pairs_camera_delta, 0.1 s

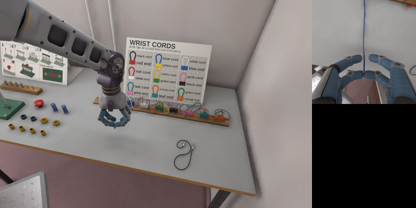R -152 72 685, -4 78 63, 100 2 3, 14, tips 18 -11 141, 18 19 142, -18 8 130, -18 -9 131. Camera 622, 3 -74 -67

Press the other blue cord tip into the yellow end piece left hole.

grip=+1 thumb thumb_x=+0 thumb_y=+0 thumb_z=+0 index index_x=+0 index_y=+2 index_z=+1 middle middle_x=+0 middle_y=-26 middle_z=-21 ring ring_x=+0 ring_y=+27 ring_z=-21
